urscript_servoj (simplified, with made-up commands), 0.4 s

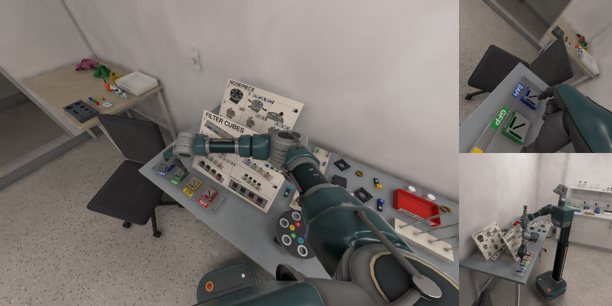R joints 67 18 -89 84 49 -50 33, 572 115 88, 1 -1 -100, 73 68 0, 71, tips 15 -12 123, 15 105 123, 6 43 76, -10 41 66, -21 39 59. Torso joints 822. Base. Head -14 51. Camera 129 -20 678, 61 -15 -78, -24 -97 0
servoj([1.1726, 0.3089, -1.5507, 1.4689, 0.8530, -0.8679, 0.5715])
rq_move(67)
set_thumb([0.015, -0.012, 0.123])
set_index([0.015, 0.105, 0.123])
set_middle([0.006, 0.043, 0.076])
set_ring([-0.010, 0.041, 0.066])
set_little([-0.021, 0.039, 0.059])
set_torso([0.822])
set_base([0.000, 0.000, 0.0000])
set_head([-0.2442, 0.8895])

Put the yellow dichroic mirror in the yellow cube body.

servoj([1.2287, 0.3211, -1.5264, 1.5376, 0.8582, -0.9617, 0.6604])
rq_move(140)
set_thumb([0.016, 0.006, 0.120])
set_index([0.015, 0.083, 0.114])
set_middle([0.006, 0.043, 0.074])
set_little([-0.021, 0.040, 0.059])
set_torso([0.825])
set_base([0.000, 0.000, -0.0003])
